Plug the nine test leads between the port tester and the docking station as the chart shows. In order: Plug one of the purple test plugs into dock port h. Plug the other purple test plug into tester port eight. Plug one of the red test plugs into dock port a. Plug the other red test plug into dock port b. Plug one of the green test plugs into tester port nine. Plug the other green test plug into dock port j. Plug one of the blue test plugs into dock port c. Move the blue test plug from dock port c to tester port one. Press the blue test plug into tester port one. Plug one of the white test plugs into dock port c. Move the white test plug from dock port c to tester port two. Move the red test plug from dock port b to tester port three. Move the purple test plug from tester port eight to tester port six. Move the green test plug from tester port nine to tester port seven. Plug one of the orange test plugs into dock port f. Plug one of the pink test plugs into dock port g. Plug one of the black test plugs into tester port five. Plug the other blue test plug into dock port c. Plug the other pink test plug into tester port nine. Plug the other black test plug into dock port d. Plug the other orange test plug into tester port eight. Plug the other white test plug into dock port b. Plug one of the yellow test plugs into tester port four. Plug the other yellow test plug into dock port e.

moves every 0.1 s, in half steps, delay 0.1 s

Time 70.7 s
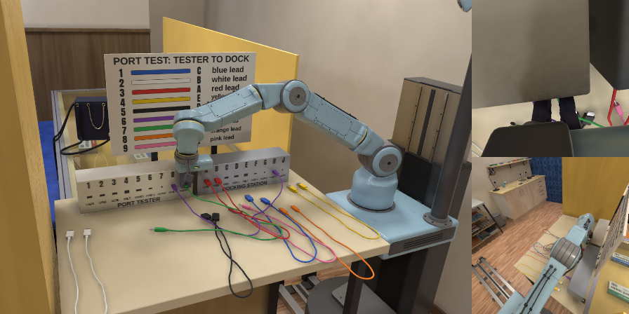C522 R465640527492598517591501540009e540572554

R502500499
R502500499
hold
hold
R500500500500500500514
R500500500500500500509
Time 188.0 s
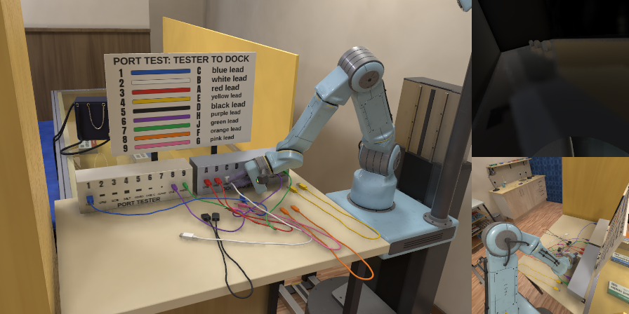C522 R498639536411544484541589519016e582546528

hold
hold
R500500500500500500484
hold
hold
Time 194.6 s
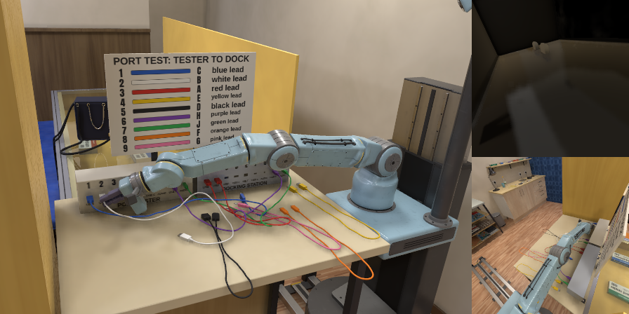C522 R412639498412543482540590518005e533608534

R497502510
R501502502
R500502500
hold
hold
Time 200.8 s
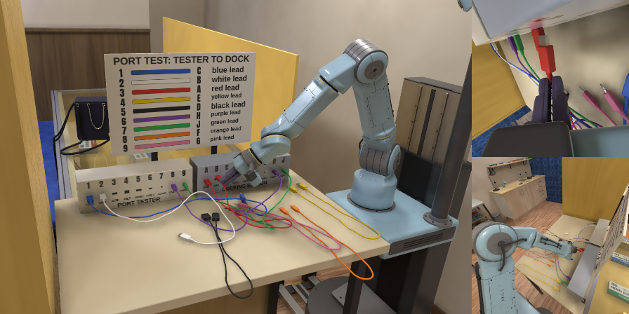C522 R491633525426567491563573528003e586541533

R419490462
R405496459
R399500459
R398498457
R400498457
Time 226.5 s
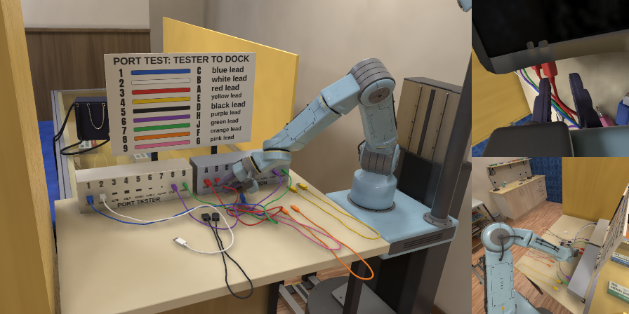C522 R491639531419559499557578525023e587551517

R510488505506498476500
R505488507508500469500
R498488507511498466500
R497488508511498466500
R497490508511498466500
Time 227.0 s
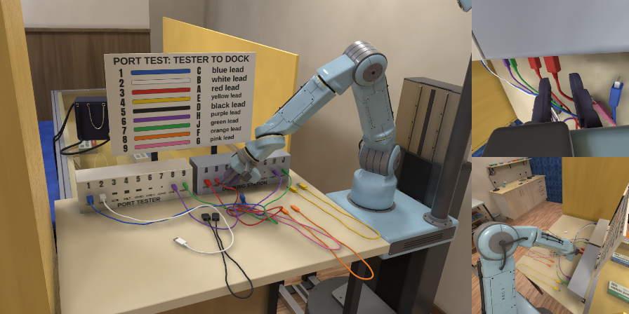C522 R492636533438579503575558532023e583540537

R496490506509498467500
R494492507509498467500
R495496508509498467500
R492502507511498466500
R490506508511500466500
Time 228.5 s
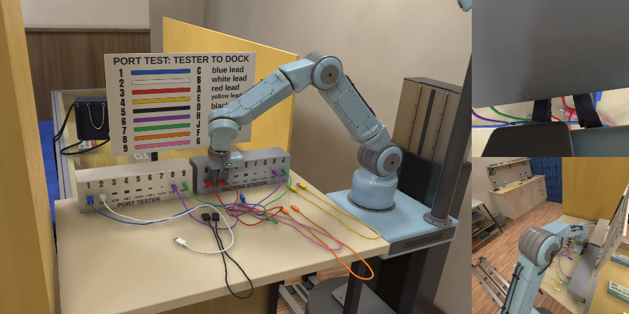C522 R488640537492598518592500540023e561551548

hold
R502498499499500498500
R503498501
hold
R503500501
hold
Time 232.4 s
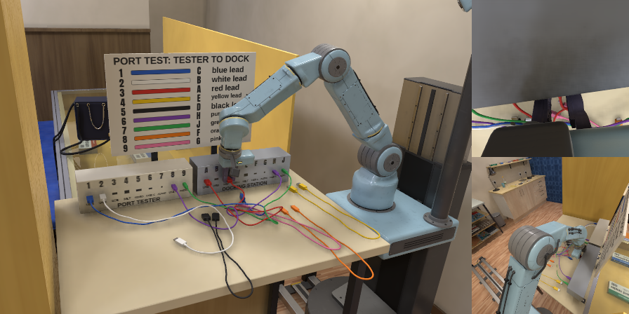C522 R496640541493598517592499540016e566546551

R496500512
R498500505
R500500500
R501500497
hold
hold
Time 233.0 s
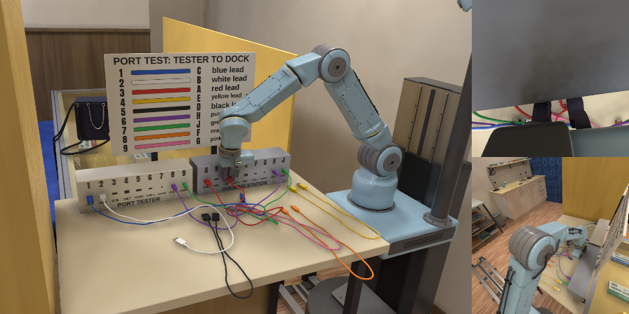C522 R496640541493598518592500540016e566546551

hold
hold
R501500497
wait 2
R501500497500500500514
R503500497500500500505
hold
R502500499
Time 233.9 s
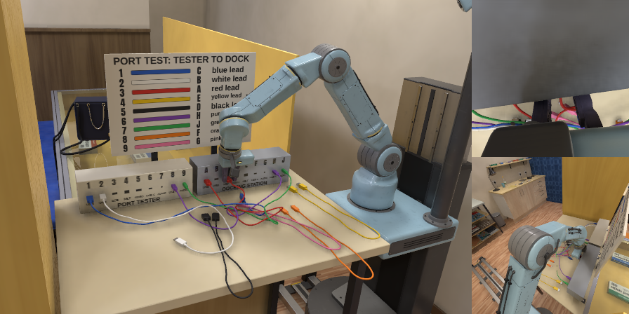C522 R496640540492598518592500540021e566546550

hold
R499498498
R499492496498500505500
R502484495493500515500
R505480496490500525500
R507484495488500530500
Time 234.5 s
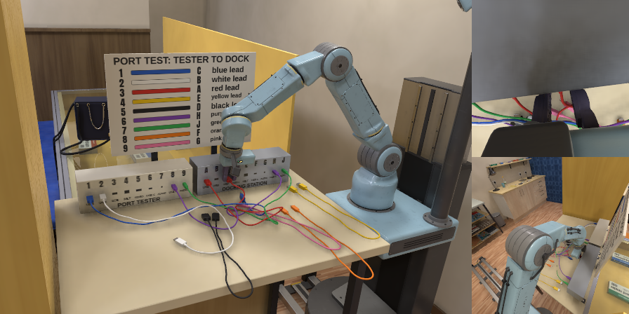C522 R496637540485598515591508540021e571542552

R508488493487500533500
R509490495487500533500
R509490495487500533500
R509492496487500533500
R509494495487500533500
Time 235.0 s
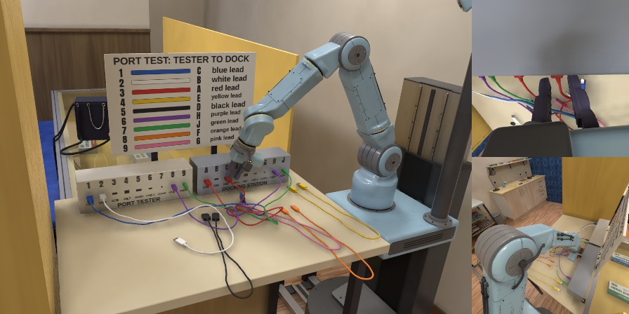C522 R498635538456590503584540537021e583536552

R508496493488500530500
R508500493488500530500
R508502493486500531500
R505502492487500533500
R502502493487500535500
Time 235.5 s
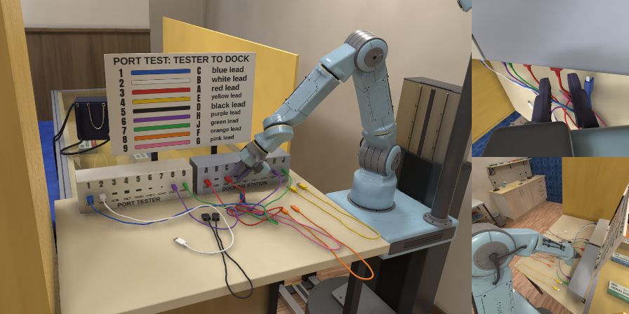C522 R501634536432573493569567529021e590536539

R502504493487500535500
R499506496487500533500
R496508495489500532500
R487510494492500524500
R483510496495500515500
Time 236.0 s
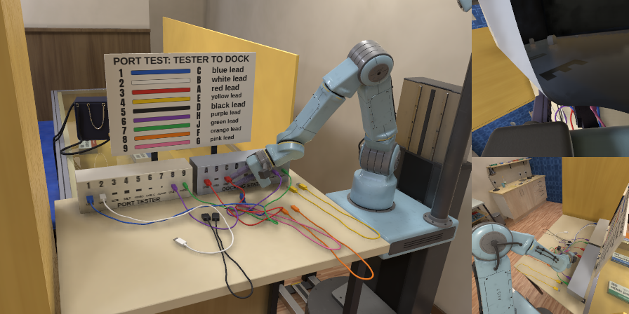C522 R500636535414548486545587520021e587544527

R489506498
hold
hold
hold
hold
hold
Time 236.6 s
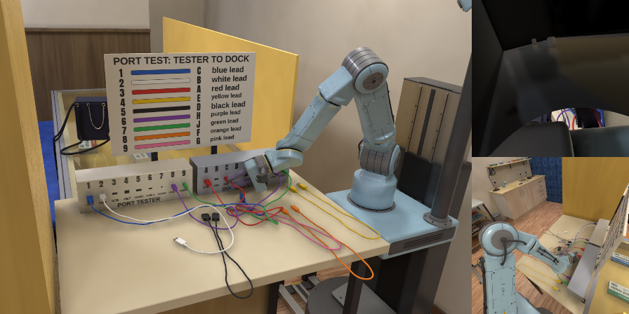C522 R498637535412545485542589519021e585546526

R501500502
R499500503
hold
R500502500
hold
R500500500500500500495
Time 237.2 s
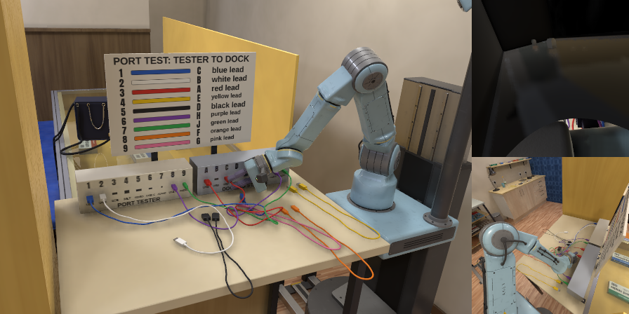C522 R498637535412545485542589519021e584546526

R501502502
R501506504498500501500
R502508506
R503508507e494508489
R502506506e496508491
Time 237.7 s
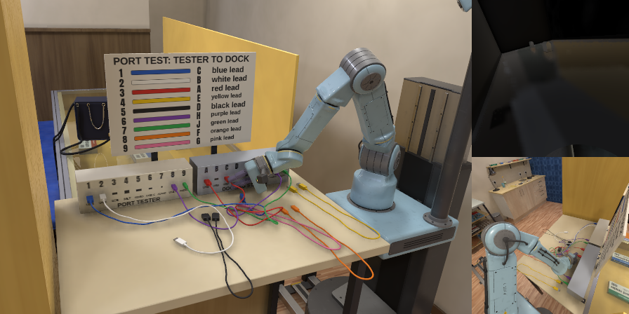C522 R499639536412544485542589518016e583547525

Re499504496
hold
hold
R500500500500500500484
hold
hold
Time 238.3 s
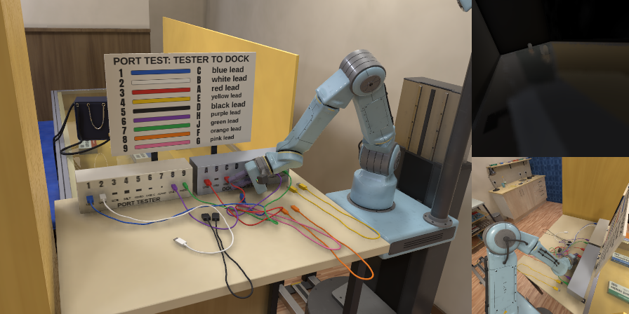C522 R499639536411544485541589518010e583547524

hold
hold
hold
R501500497
R502500495
R505500490
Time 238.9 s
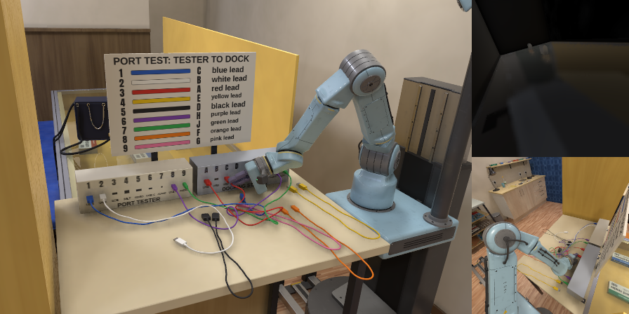C522 R499639536411544485541589518006e583547524

R506500487
hold
R503502490500498500500
hold
R503500492
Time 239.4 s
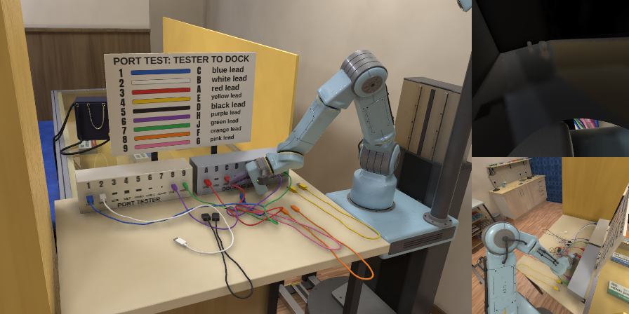C522 R499639535411544486541589518005e584547523

R503500492500498500517
hold
hold
hold
hold
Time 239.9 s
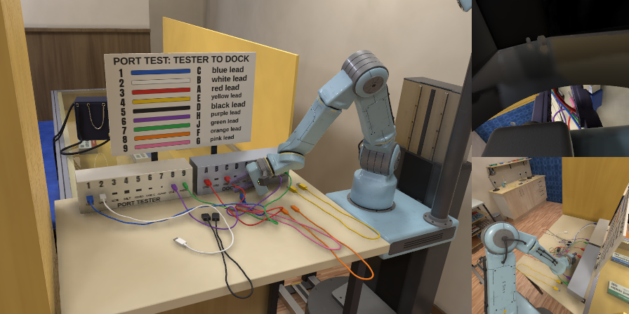C522 R499639534411544485541589518023e584547523

R498498501
R500496500501500497500
R505492502505500490500
R512490504507500480500
R508490505511500472500
R500490506511500468500
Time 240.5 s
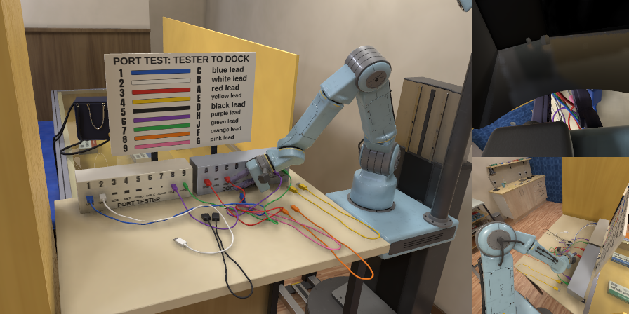C522 R501637535417554487550584522023e589542529

R497492508513500467500
R497492508513500467500
R496494506513500467500
R495494508513500467500
R495494508515500466500
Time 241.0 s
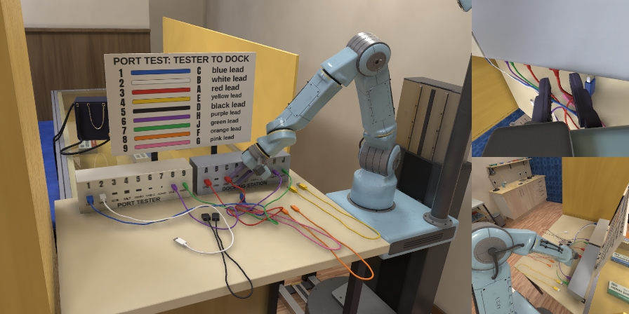C522 R500635537437577495572561531023e587535545

R495496508513500467500
R492500507513500467500
R490502508513500465500
R491506505513500465500
R490508508513500465500
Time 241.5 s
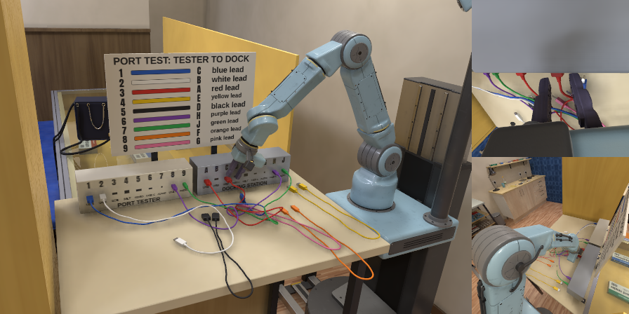C522 R498634539463593506587532538023e577537555

R489512506513500467500
R491514505513500467500
R493520505510500475500
R496526506507500485500
R500518504503500492500
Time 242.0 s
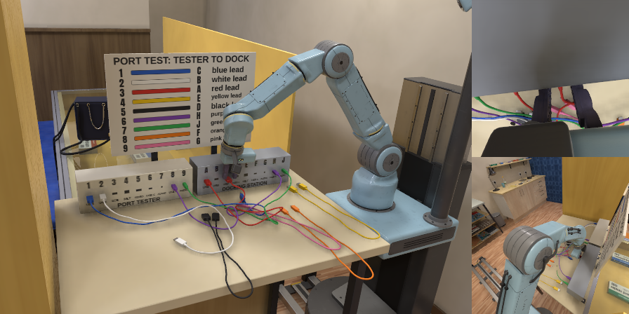C522 R496638540489598517592503540023e566545552

hold
R501500502
hold
hold
hold
R502498499502500499500
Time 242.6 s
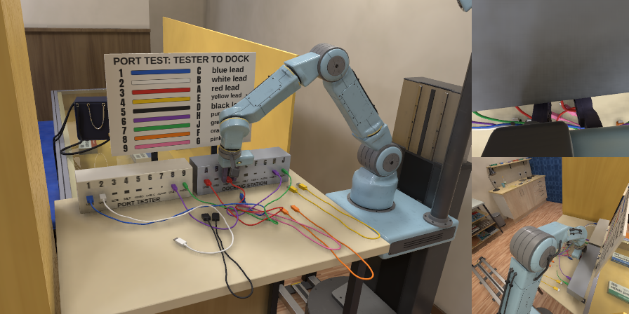C522 R495640541492598518592501540023e566545552

hold
hold
hold
R502500499500502500477
hold
hold
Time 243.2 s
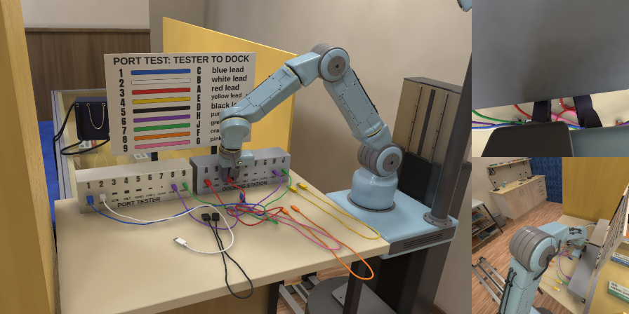C522 R496640541492598519592500540017e566545552

hold
hold
R500500500
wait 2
R501500497
R502500495
R503500492
R504500488
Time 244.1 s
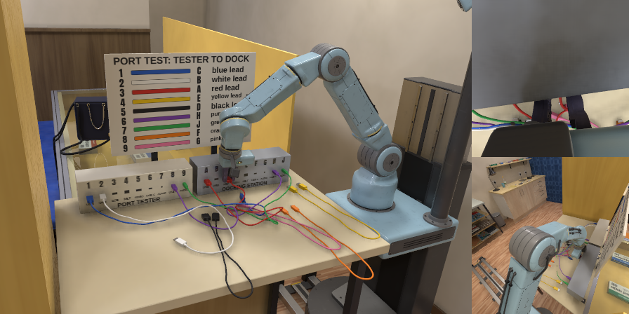C522 R496640541492598519592500540016e566545552

R507500485
R507500485
R506500487
hold
hold
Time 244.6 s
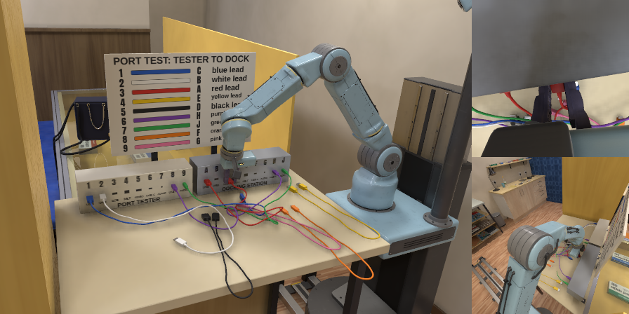C522 R497640538492598519592500540016e567545551

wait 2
R498500505
R495500508
R495500510
R497502510
hold
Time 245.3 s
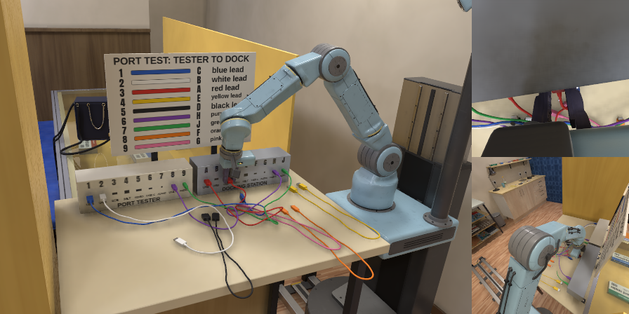C522 R496640539492598518592500539016e566545551

hold
R498502505
hold
hold
R499502503
R500502500
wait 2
R500500500500498500515
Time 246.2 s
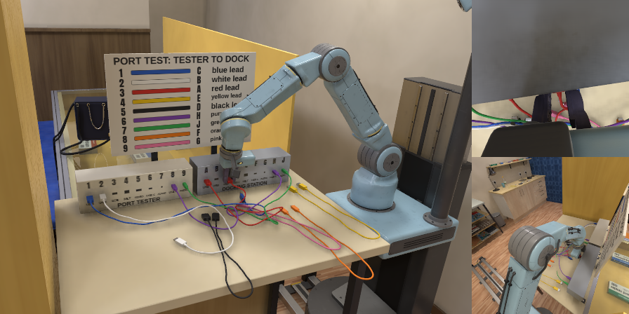C522 R496640539492598519592500539016e566545551

R500500500500498500505
hold
hold
R499500498
R499498496
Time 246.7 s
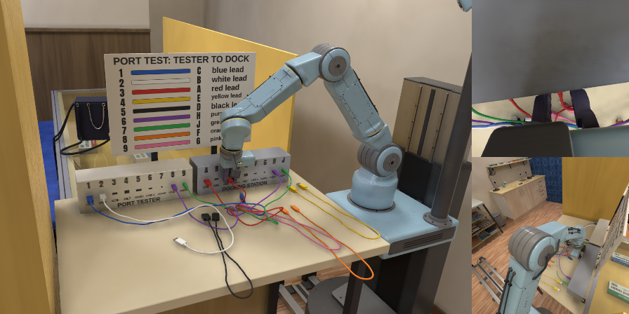C522 R496640539492598519592500540021e566545551

R499492496498500505500
R502482495493500515500
R507478495490502525500
R509482496488502530500
R509486495487500533500
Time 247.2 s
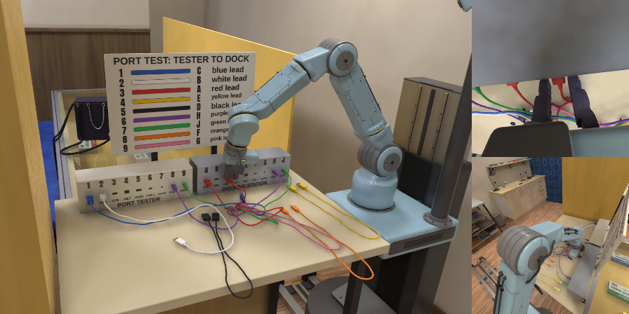C522 R497636538476596512590518539021e574540553

R511488494487500533500
R510492492487500533500
R507498491487500533500
R507500491487500533500
R507504489487500528500
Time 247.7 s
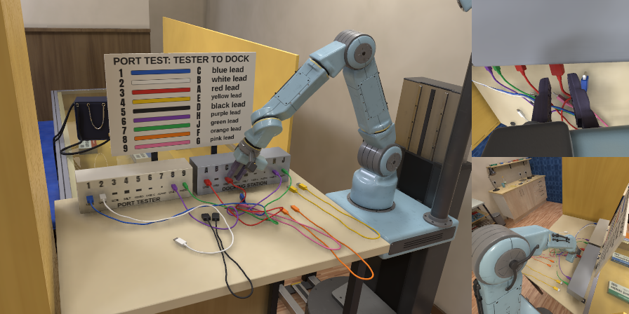C522 R500634536447585500580549534021e585535550

R505506490490500525500
R503508490489500528500
R500506489488500530500
R493510492491500527500e503526439
R486514497494500519500e487526460
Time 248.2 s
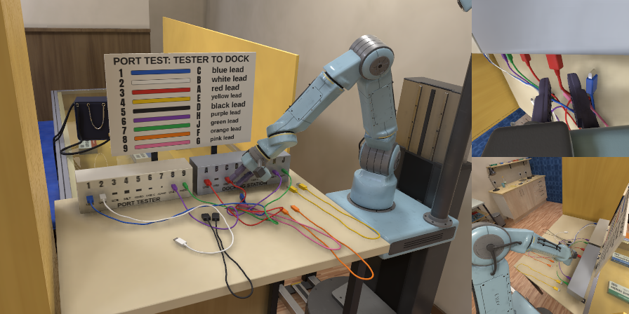C522 R500637533428569492565571528021e590540532

R487510501497500510500e487518477
hold
hold
hold
R501504502500496500495
R504506505498492501500
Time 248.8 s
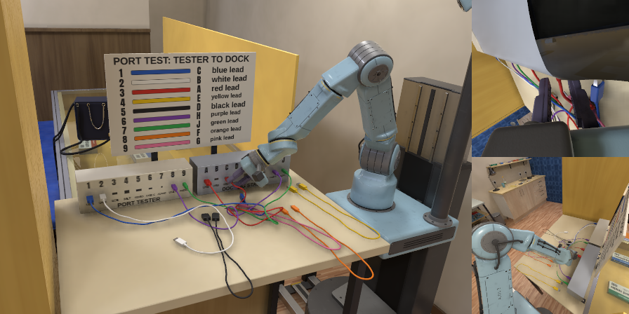C522 R498638533425565491561574527021e588542530

R505506507498494501500
R505506507500496500500
R503504503
hold
hold
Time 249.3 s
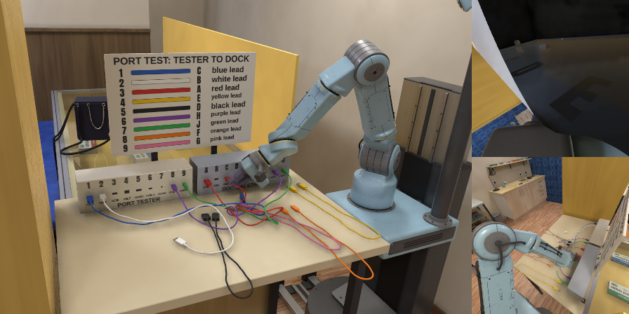C522 R499639535425565488560574529016e587541531

hold
R500500500500500500484
hold
hold
hold
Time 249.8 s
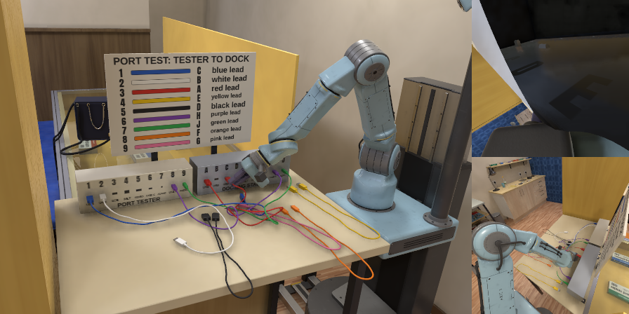C522 R499639535425565488560574529006e587541531

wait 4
R501500497
R502500495
R503500492
R505500490
hold
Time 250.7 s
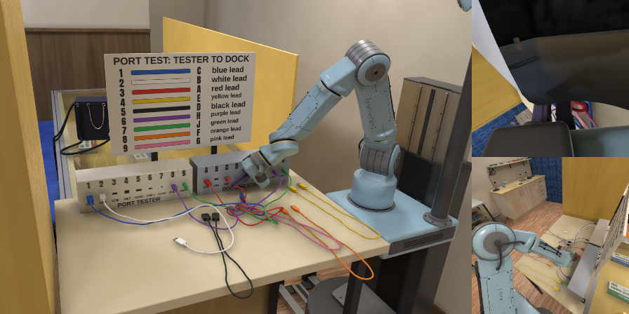C522 R500639533425565488560574529005e587541530

hold
hold
R501500497
R502500493
R503500490
R505500490
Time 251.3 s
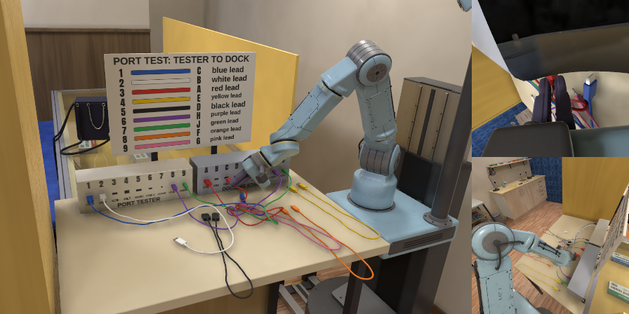C522 R500639532425565487560574529005e588541530

R507500489
R506498487
R506480481
R500462477
R477462474
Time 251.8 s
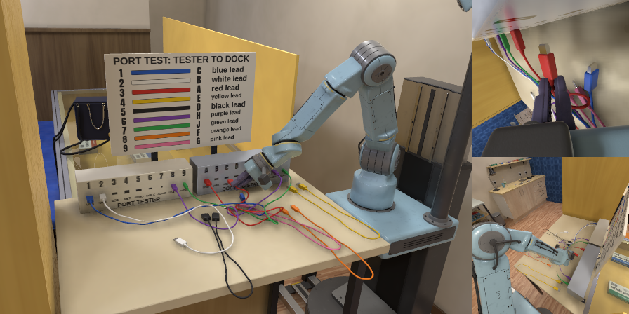C522 R502636528425565488560574529005e593540530

R448476470
R421490468500502500500
R405494463
R400500461
R400500463
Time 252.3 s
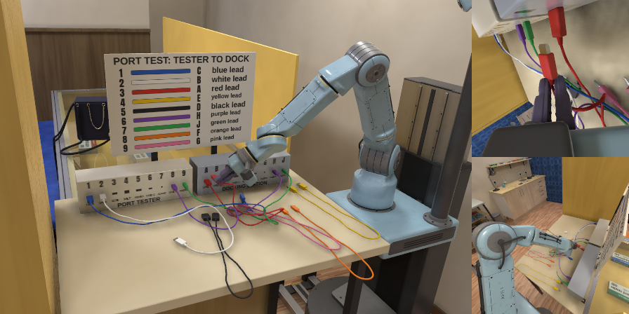C522 R483632519425565488561574528005e580545530

R402498462501502502500
R400498461
R400500461
R399500465
R403500464498502501500e425564518
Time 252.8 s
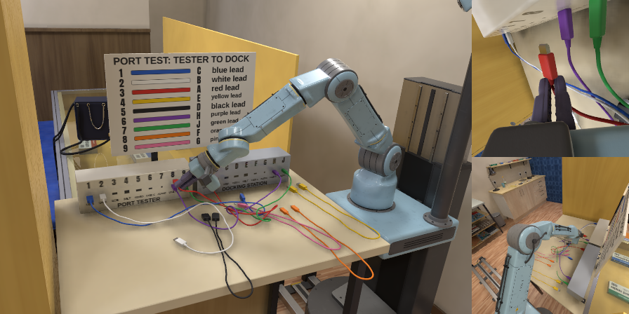C522 R456632508425565490561574528005e561559531

R407500463
R418500469
R427502472
R433504476501500502500
R439514480
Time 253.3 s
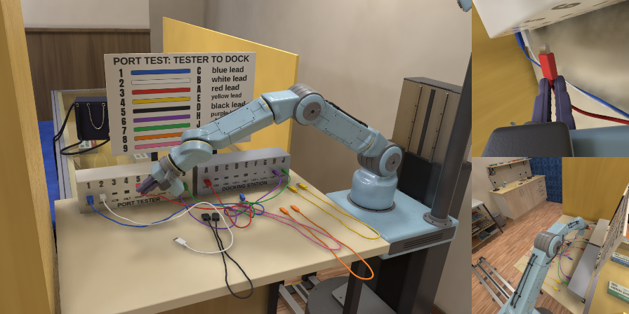C522 R433632499425565490561575527005e544580534

R448526486
R457528495
R471528502
R483520506
R493508505
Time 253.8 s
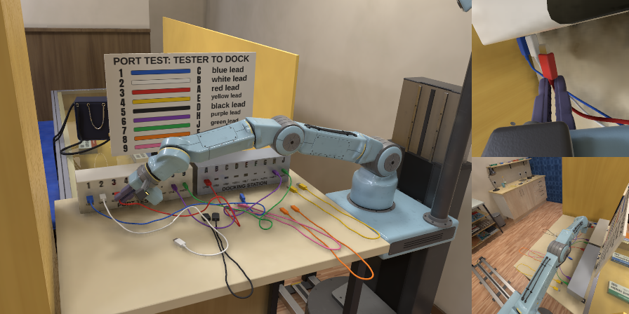C522 R422639498424565490561575527005e535599534

hold
hold
hold
hold
R500500500
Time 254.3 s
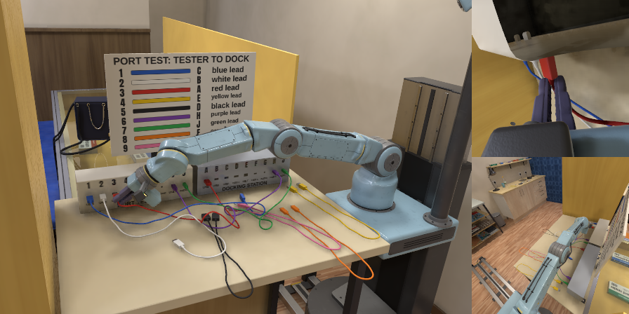C522 R421639498424565490561575527005e535599535

hold
hold
hold
R499504503
R497506503
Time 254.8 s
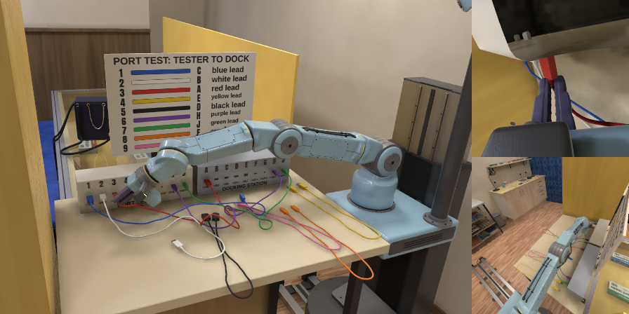C522 R421639498424565490561575527005e535600535

R497504503
R497500503
R498500505
R495502510
R496500512
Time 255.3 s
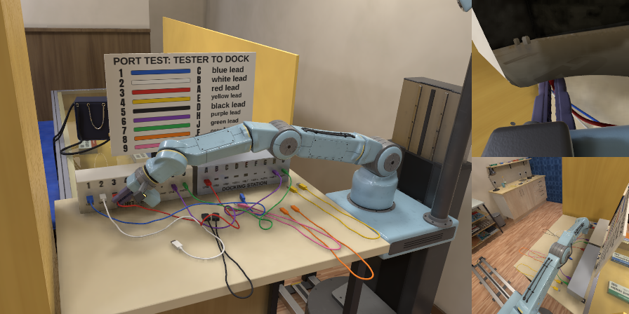C522 R420640499424565490561575527005e534600535

R494500513
hold
hold
hold
R494500513
R494500517502502499500
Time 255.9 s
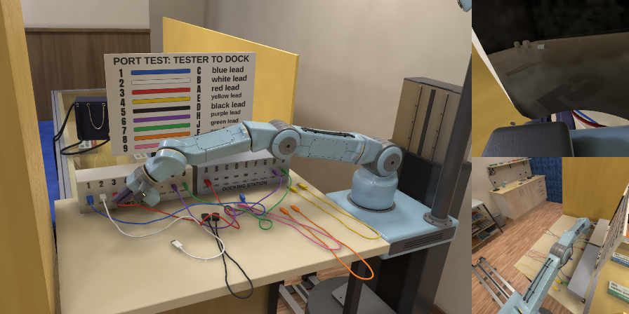C522 R420640500425565489561575527005e534601536

R493500520
R491500522
hold
hold
R498502507
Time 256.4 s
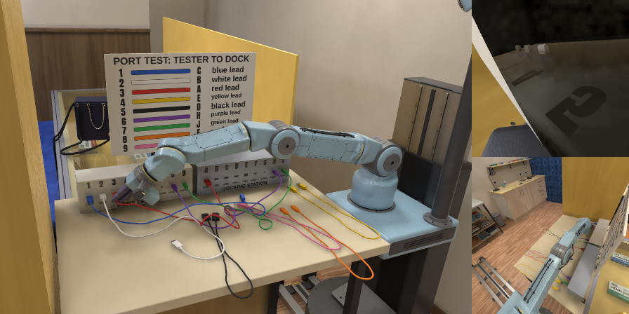C522 R419640501425565489561575527005e534601537

R500502500
R501502497
hold
hold
hold
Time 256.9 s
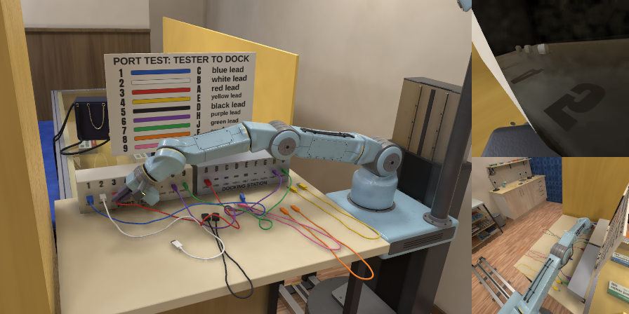C522 R419640501424565491561575527005e534601536

hold
R501502497
hold
hold
R501502497500500500514
R501502497500500500509
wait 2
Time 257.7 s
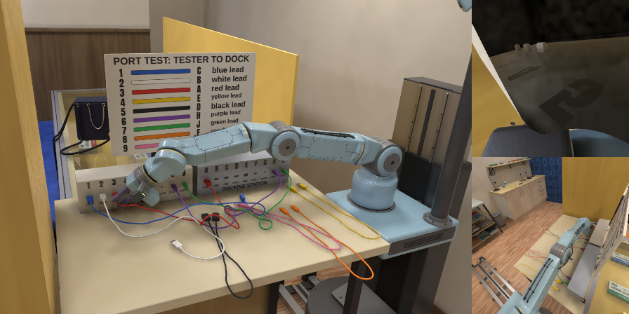C522 R420641501424565491561575527015e534601536

R499500498
hold
R508488499499500498500
R524466502501500497500
R551450500505500490500
